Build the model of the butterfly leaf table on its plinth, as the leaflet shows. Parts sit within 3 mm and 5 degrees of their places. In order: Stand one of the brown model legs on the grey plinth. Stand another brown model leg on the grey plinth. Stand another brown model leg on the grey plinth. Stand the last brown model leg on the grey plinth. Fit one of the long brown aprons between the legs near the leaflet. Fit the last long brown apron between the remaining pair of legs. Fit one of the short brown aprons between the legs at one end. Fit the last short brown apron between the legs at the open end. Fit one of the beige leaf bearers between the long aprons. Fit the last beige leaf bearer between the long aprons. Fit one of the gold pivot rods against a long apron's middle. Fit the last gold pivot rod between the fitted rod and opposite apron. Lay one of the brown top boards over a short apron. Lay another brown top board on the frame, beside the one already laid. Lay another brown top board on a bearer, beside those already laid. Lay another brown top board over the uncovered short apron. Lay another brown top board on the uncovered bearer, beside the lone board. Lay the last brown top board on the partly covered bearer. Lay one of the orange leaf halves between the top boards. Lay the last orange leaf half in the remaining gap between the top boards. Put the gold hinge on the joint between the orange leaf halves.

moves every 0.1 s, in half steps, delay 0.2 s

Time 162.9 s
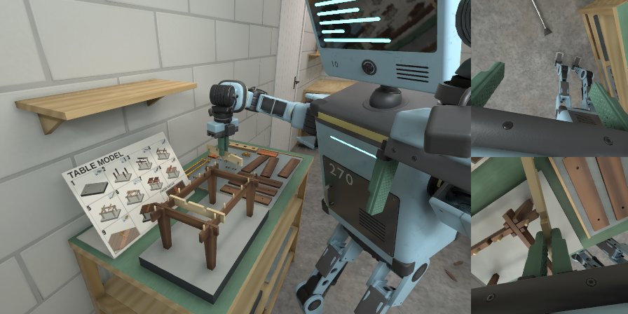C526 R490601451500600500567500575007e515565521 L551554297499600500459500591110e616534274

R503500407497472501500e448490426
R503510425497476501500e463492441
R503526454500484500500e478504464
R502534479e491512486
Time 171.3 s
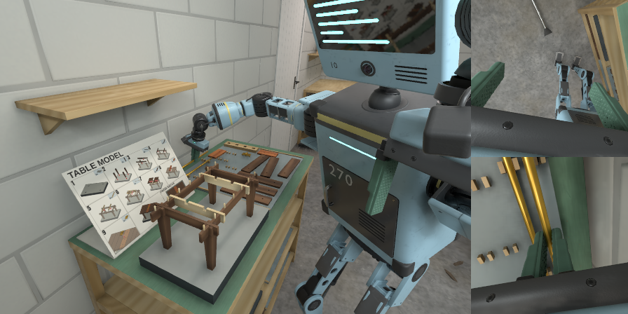C526 R451641531479597510414477545009e538571538 L551554297499600500459499591110e616534274

R562436435
R562436435e535498516
R562436435e529500510
R562438433e519500507
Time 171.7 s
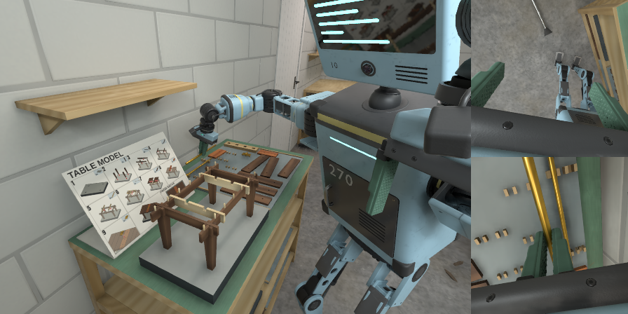C526 R462629519479597510414477545009e545569541 L551554297500600500459499591110e616534274

R561440430
R553442424500498500500
R546450415
R537454406
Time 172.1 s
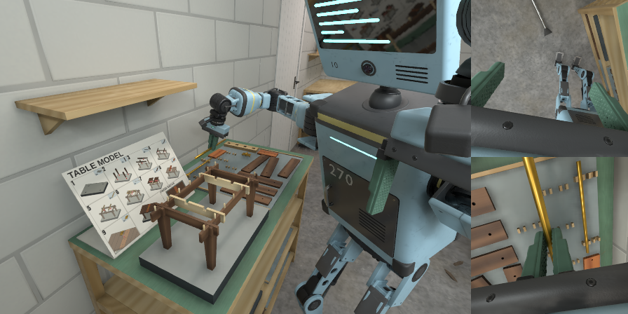C526 R475615505479597510414477545009e549569543 L551554297499600500459499591110e616534274

R527460399
R517470396
R508478392
R496486390
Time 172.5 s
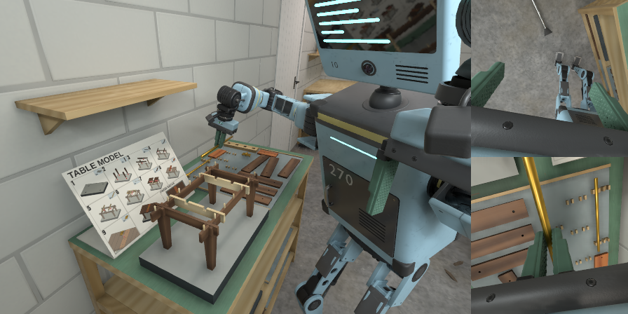C526 R484605485478597510413476544009e541568540 L551554297499600500459500591110e616534274

R489494391
R484498391e414488422
R483498392
R482498394
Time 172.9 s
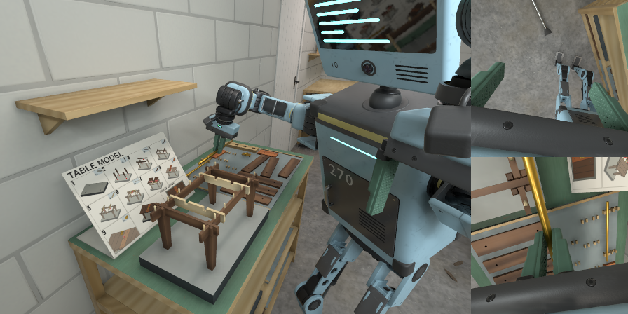C526 R483602462479597510413477544009e521568526 L551554297499600500459500591110e616534274

R483500392498498499500
R481500392e446480405
R481500393e455474407
R483502401e464484412
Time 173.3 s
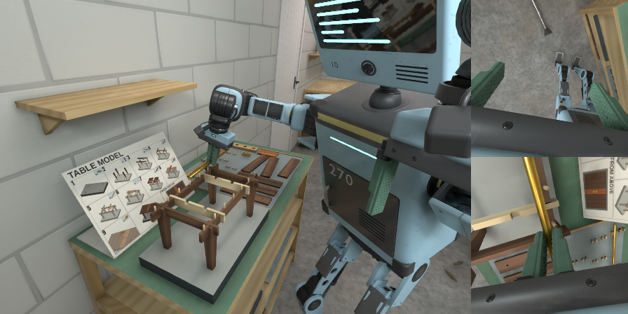C526 R479602435480597510413478543009e502564501 L551554297499600500459500591110e616534274

R486508414e473494421
R492526446e484506452
R495536475
R498526495
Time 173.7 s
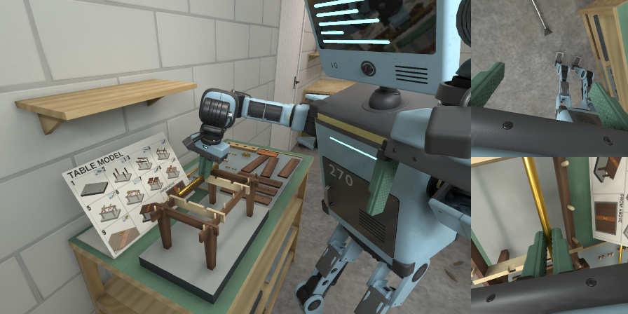C526 R476603417480597510413478543009e496562487 L551554297499600500459499591110e616534274

hold
hold
hold
R500500500
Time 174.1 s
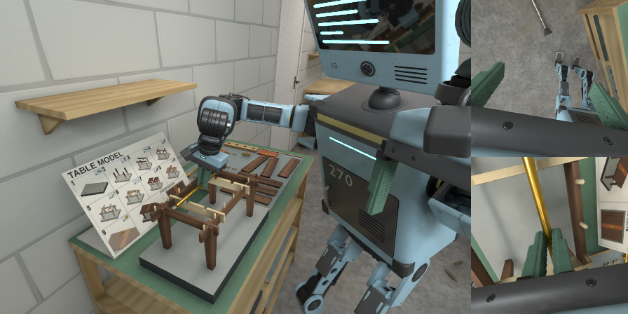C526 R475608414480597509413478543009e495564484 L551554297499600500459499591110e616534274

R499502502502502501500
R499504502
R500508500500502500500
R500510500
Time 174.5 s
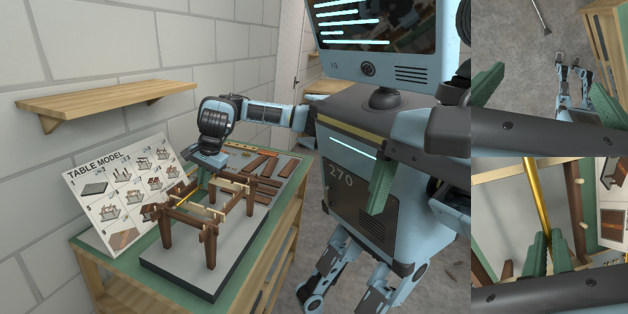C526 R475609414479597510413477544009e495564484 L551554297499600500459499591110e616534274

R500510500
R502510501
R502512501
R500512500
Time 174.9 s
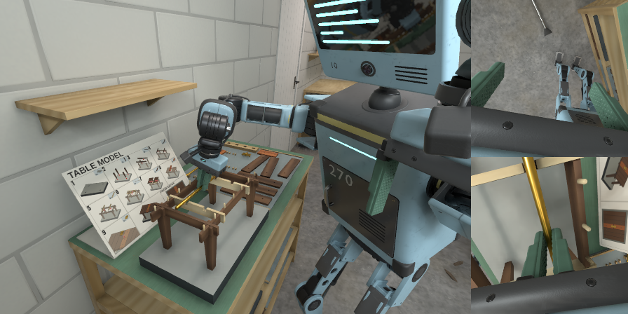C526 R475611414479597510413477545009e495565484 L551554297499600500459499591110e616534274

R500510500
hold
hold
hold
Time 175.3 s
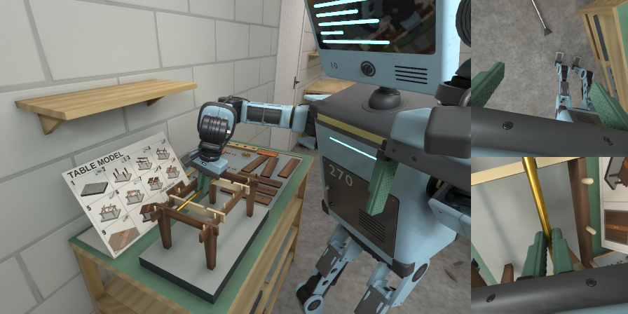C526 R475613414479597510413477545009e495566484 L551554297499600500459499591110e616534274

R500500500500500500519
hold
hold
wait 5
R500494500
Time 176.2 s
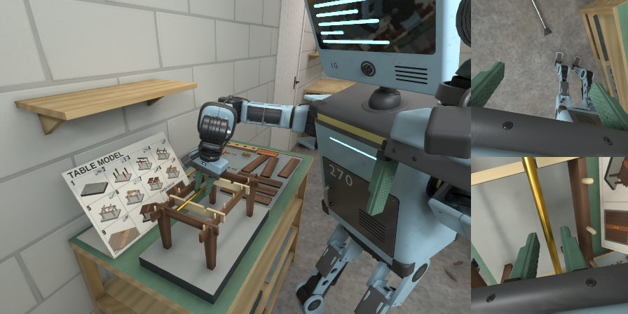C526 R475613414479597510413477545028e495566485 L551554297499600500459499591110e616534274

R500472500
R501446503
R509426518e509450514
R518422539e518442536
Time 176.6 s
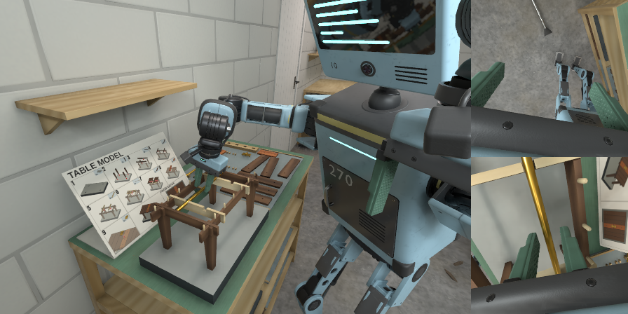C526 R475607414479597510413477545028e495564484 L551554297499600500459499591110e616534274

R532448568499500497500e527468566
R539482590498500495494
R536504601496500494500
R529516605496500494500
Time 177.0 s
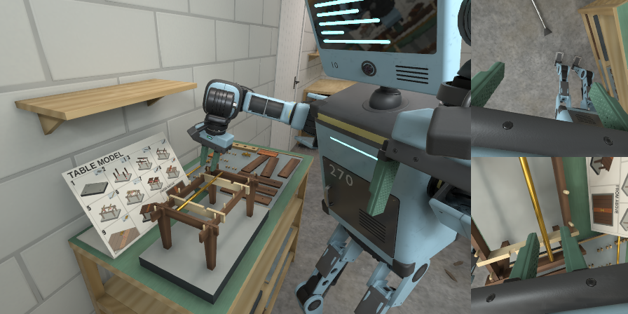C526 R481596427481598509413479545022e501557498 L552554297499600500459499591110e616534274

R519524604498500495500
R508530603500500496500
R496538599499500493500
R487542596497500492500
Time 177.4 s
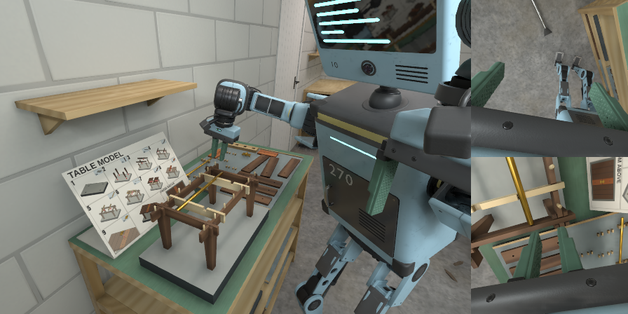C526 R486600447484598507412482545022e510561514 L551554297499600500459499591110e616534274

R477548594498500495500
R470550590497500496500
R464554587498500495500
R461554585
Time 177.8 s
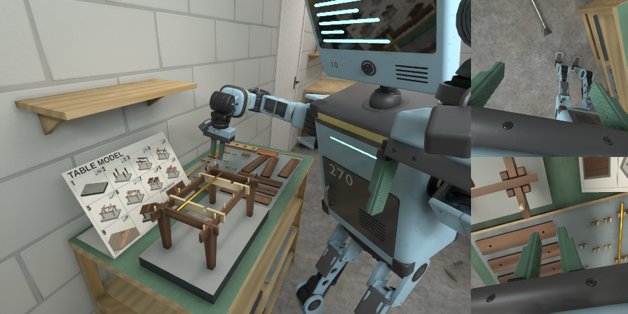C526 R482610468488599505412487545022e525567530 L551554297499600500459499591110e616534274

R462554584499500497500
R462554584497500496500
R462556584497500496500
R462554584497500496500
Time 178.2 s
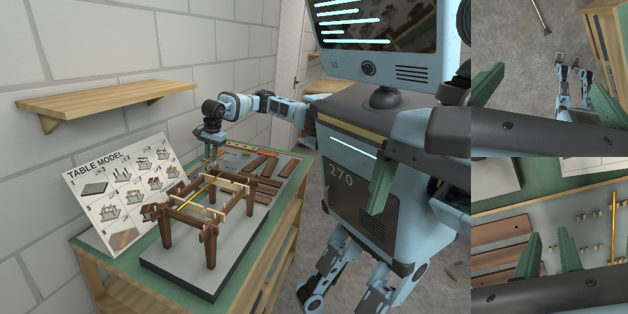C526 R473623489492600504411491545022e535570537 L551554297499600500459499591110e616534274

R462554584499500497500
R462554584499502497500
R462554584497500496500
R460554583497500496500
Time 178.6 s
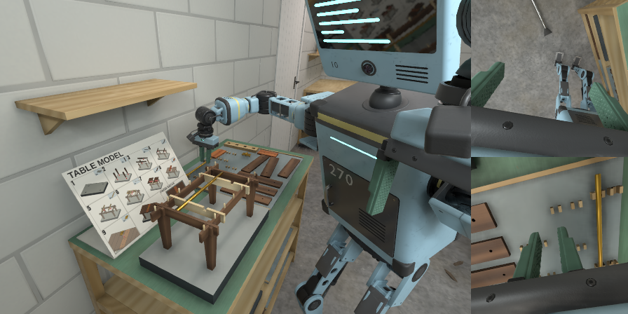C526 R465634505495600502411494545022e537570538 L551554297499600500459499591110e616534274

R460554583499500497500
R463552577499500497500
R471540561
R478528543500500500500e472504484
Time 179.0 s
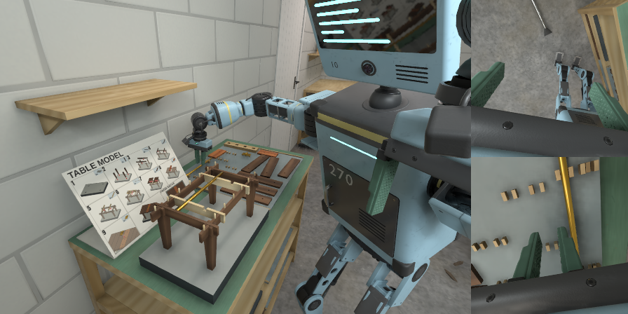C526 R457645524498600501411498545022e533572535 L551554297499600500459499591110e616534274

R489514521500500500500
hold
R501500498
hold
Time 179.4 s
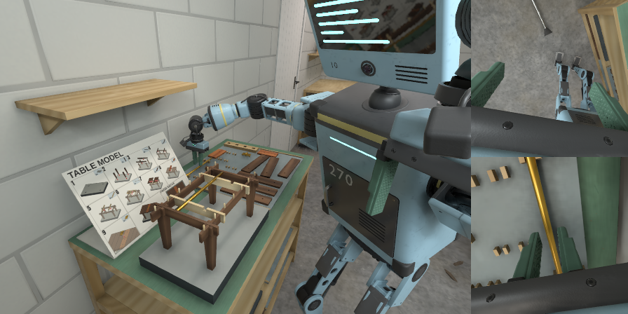C526 R453651532499600500411499545022e528574532 L551554297499600500459499591110e616534274

hold
R500502500
R500512500
R500522500
R500526500
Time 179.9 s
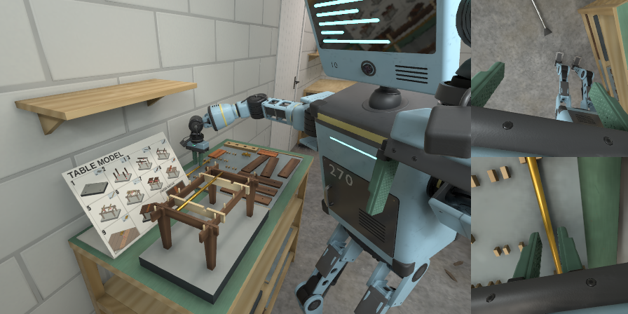C526 R453652532499600500411499545022e527574532 L551554297499600500459499591110e616534274

R498524499
R500514500
R500504500
hold
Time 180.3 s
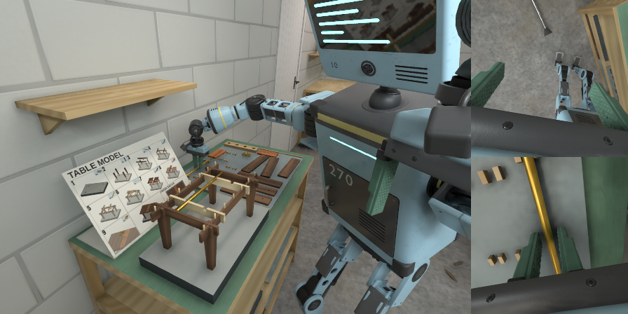C526 R453656531499600500411499545022e526575531 L551554297499600500459499591110e616534274

R500500500501500498478
hold
hold
hold
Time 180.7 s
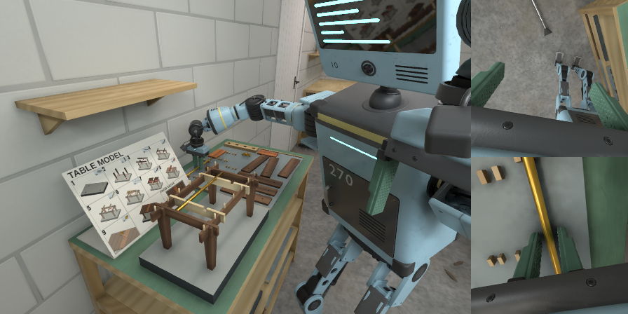C526 R453656531500600501411500545009e526575530 L551554297499600500459499591110e616534274

hold
hold
R500480500
R503458499
R516434490
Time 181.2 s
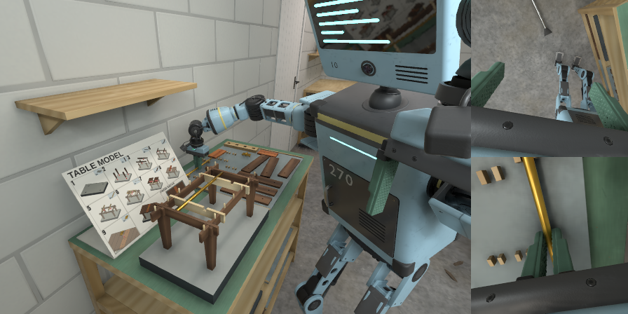C526 R453656531500600501411500545009e526575530 L551554297499600500459499591110e616534274

R532418481
R551414470
R564420463
R567424460498500499500
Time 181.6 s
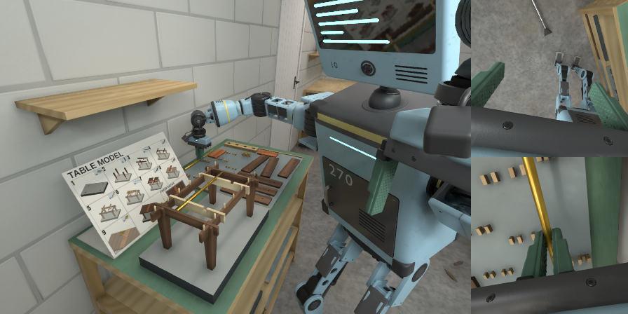C526 R458641529499600501411499545009e532572535 L551554297499600500459499591110e616534274

R567426460
R567426458e546502519
R565428452e542504515
R561430443e527504509
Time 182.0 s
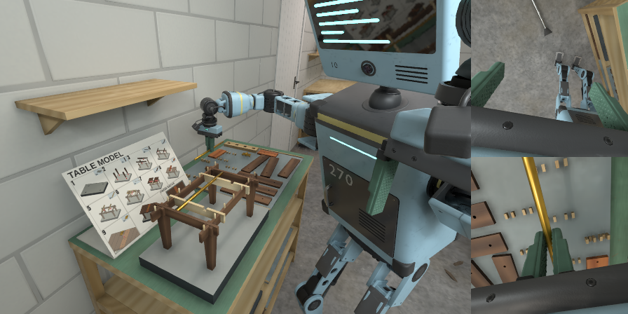C526 R473625520499600501411499545009e545570542 L551554297499600500459499591110e616534274

R556434434
R549444422
R541454411
R530464403
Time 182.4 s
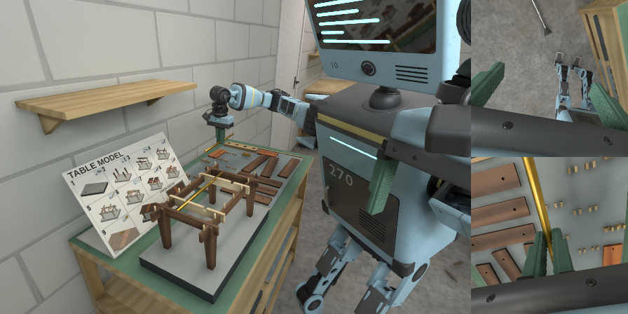C526 R485610508499600500411499546009e552571544 L551554297499600500459499591110e616534274

R522474396
R513484392
R502492391
R498498391498498499500
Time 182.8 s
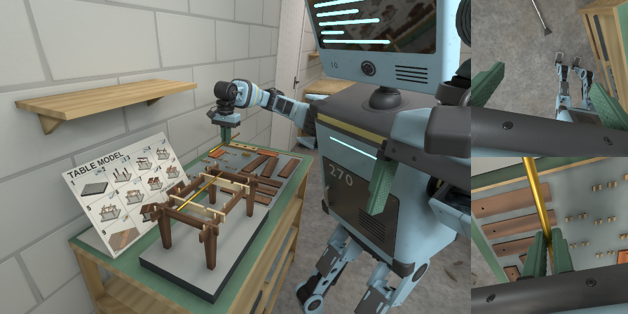C526 R492603484499600501411499546009e540568539 L551554297499600500459500591110e616534274

R498500391
R498500391e420484441
R498498391
R498496391
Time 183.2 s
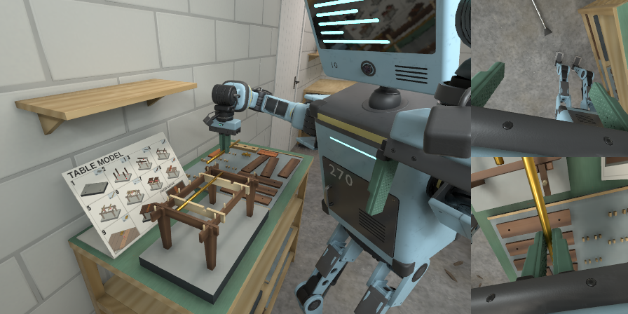C526 R491603460500600500411500545009e522566528 L551554297499600500459500591110e616534274

R499500392
R497500393
R497498393e443484410
R497498393e450484405
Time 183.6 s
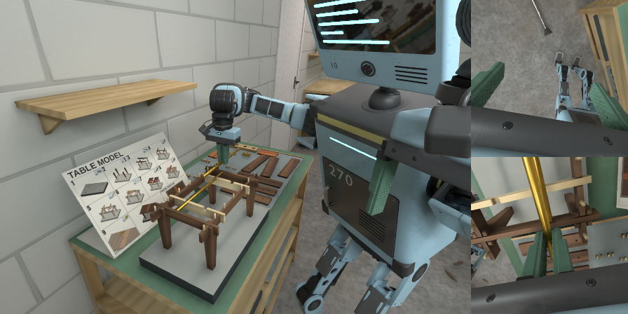C526 R490603436500600500411500545009e507563510 L551554297499600500459500591110e616534274

R497500395e457488404
R498504402e466492408
R498512416
R499524445
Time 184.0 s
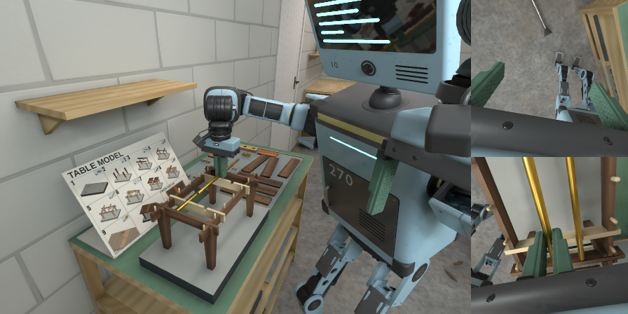C526 R490603414500600500411500545009e497561489 L551554297500600500459500591110e616534274

R500536478
R498526495
hold
R500500500500498500500
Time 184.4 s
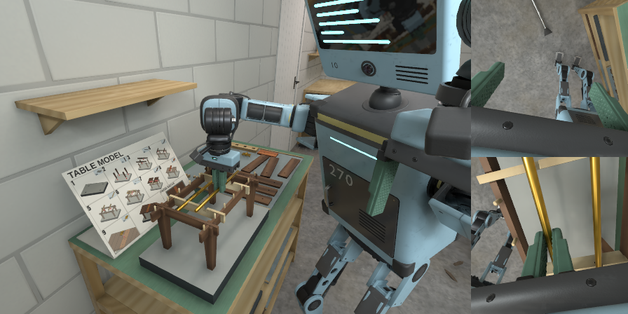C526 R490609406500600500411500545009e495562482 L551554297499600500459499591110e616534274

hold
hold
hold
R502502501500502500500
R502504501503504499500
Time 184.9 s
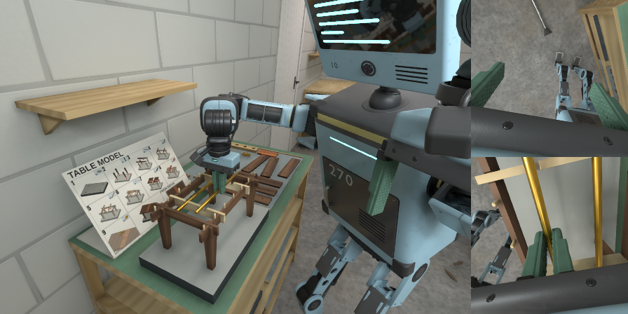C526 R490609406500600500410500544009e495563482 L551554297499600500459499591110e616534274

R500508500
R500510500
R500510500
R499510502
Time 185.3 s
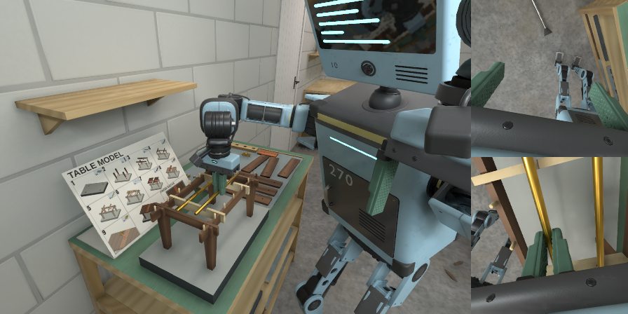C526 R490610406500600501411500546009e495563482 L551554297499600500459499591110e616534274

R500510500
R500510500
R500510500
R502508501
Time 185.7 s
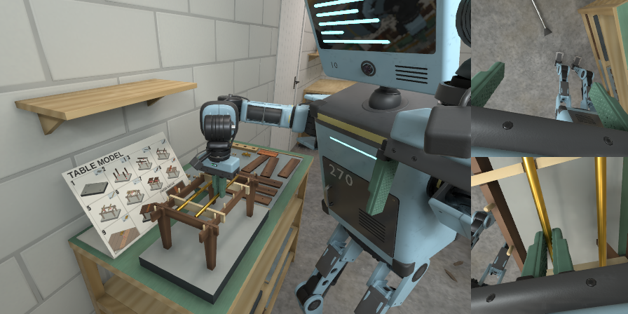C526 R490613406500600501411500546009e495565482 L551554297499600500459499591110e616534274

hold
R500502500500500500500
hold
hold
R500500500
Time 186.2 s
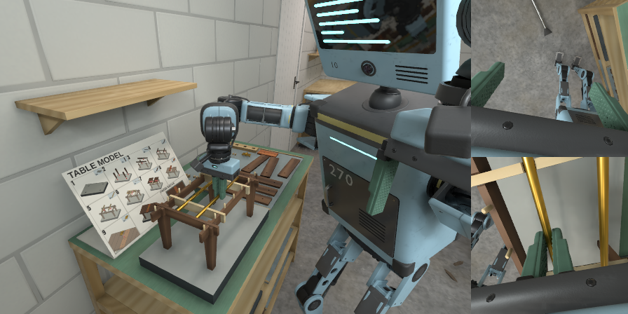C526 R490614406500600501411500546009e495565482 L551554297499600500459499591110e616534274

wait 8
R500500500500500500519
hold
hold
hold
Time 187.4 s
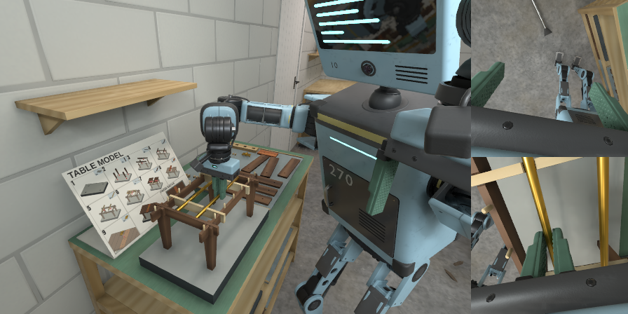C526 R490614406500600501411500546017e495565482 L551554297499600500459499591110e616534274

R500494500
R500478500
R501456503
R503436513
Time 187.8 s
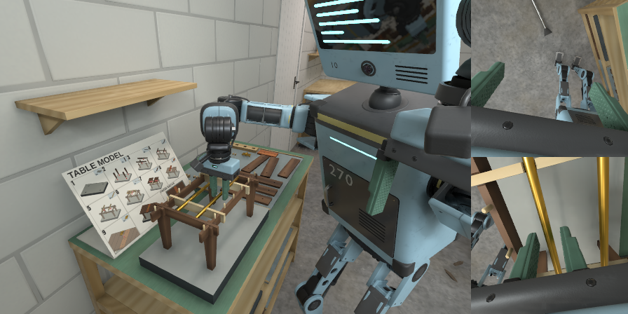C526 R490613406500600501411500546028e495565482 L551554297499600500459499591110e616534274

R504430527
R510446550
R511466562
R508482554
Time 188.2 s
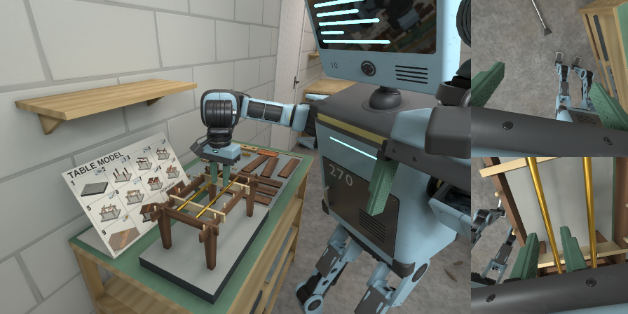C526 R490601409500600500411500546028e496560484 L551554297499600500459499591110e616534274

R505490534
R503496515
hold
hold
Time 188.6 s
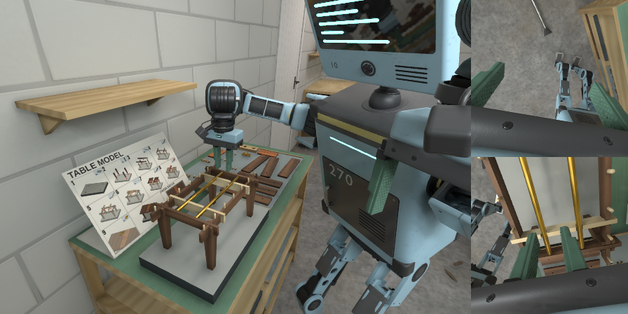C526 R492596420500600500411500546028e499559494 L551554297499600500459499591110e616534274

hold
B500501497
B501506484
B502513466
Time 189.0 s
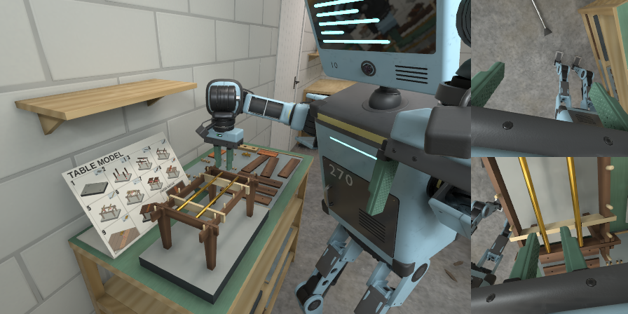C526 R492596421500600501411500546028e500559495 L551554297499600500459499591110e616534274

B503518452
B503520447
B503518453
B502512469
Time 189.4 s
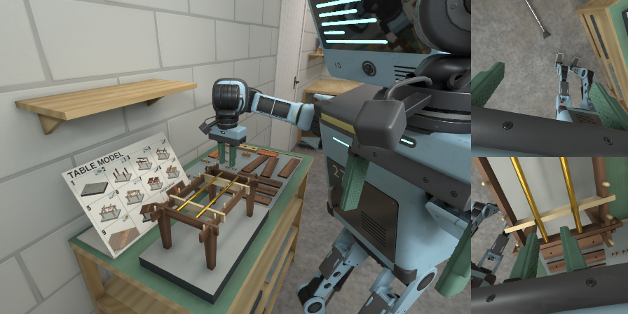C526 R496596428500600501417500555028e508559500 L541554298499600500469499595110e605534270

hold
hold
hold
hold
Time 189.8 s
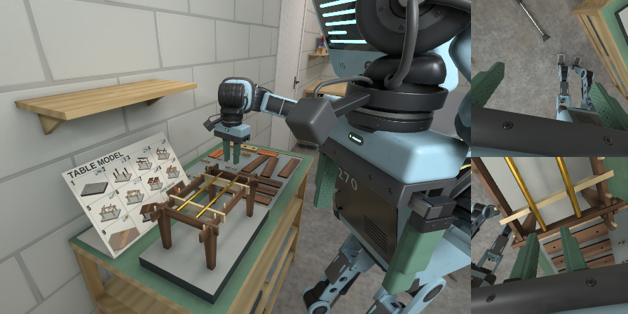C526 R498596432500600501421500561028e519559504 L534554300500600500476499597110e593534266

hold
R503500508500508500531
R508504520500518500500
R514510534500526500500
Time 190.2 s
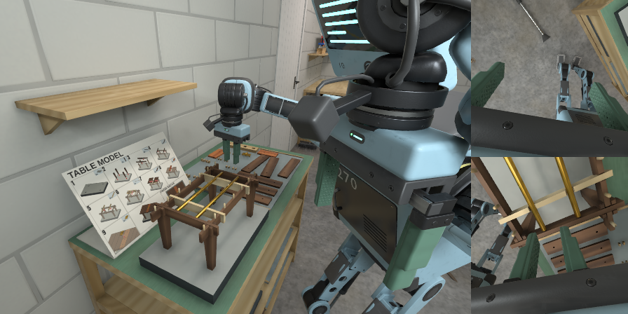C526 R498596432500600501421500562028e518559504 L534554300500600500476499597110e593534266

R517518545500532500500
R519528555500536500500
R520536557500536500500
R517532545500536500500
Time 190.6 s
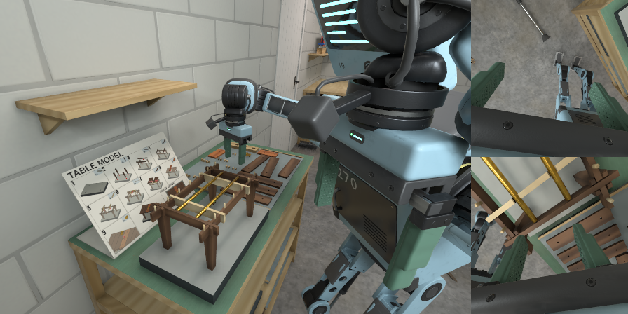C526 R502600442500600500439500579059e525562513 L534554300499600501476499597110e593534266

R511524531500536500500
R508522524500536500500
R510524525500536500500
R510526528500536500500
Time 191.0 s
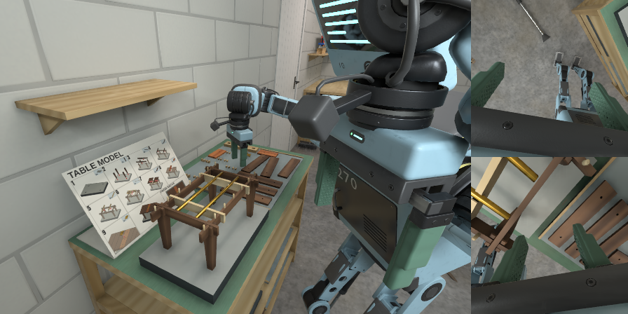C526 R504605449500600500459500591059e531564519 L534554300499600500476499597110e593534266

R511530531500536500500
R511532531500536500500
R510534532500536500500
R512536533500536500500
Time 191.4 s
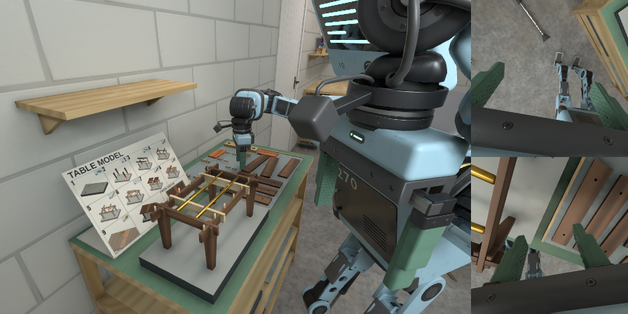C526 R507612456500600500489500599059e538567526 L534554300499600500476499597110e593534266

R514538534500536500500
R514540534500536500500
R512542533500536500500
R510538530500534500500
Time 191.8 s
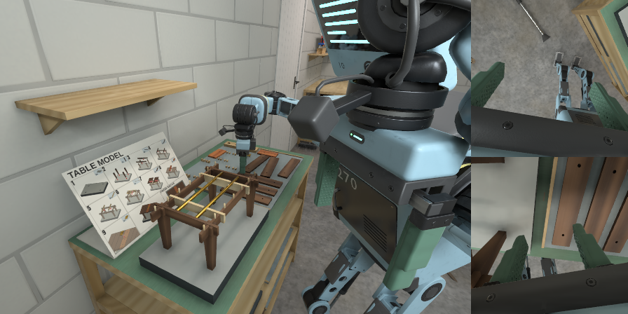C526 R510621464500600500517500599059e546570532 L534554300499600501476499597110e593534266

R508536524500534500500
R508536520500530500500
R506540519500524500500
R506550519500514500500
